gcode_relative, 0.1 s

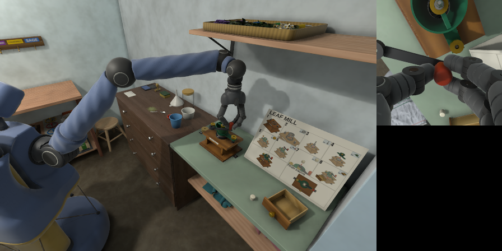R 243 -1092 212, -2 -2 -100, 29 -96 2, 8, tips 0 -16 176, 15 15 177, -15 15 177. Base. Camera -509 -1015 699, 82 14 -56, 16 -99 -2

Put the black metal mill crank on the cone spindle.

G91 G1 X1.2 Y-7.0 Z3.3 A-0.3 B-0.1 C-8.7 S0.0
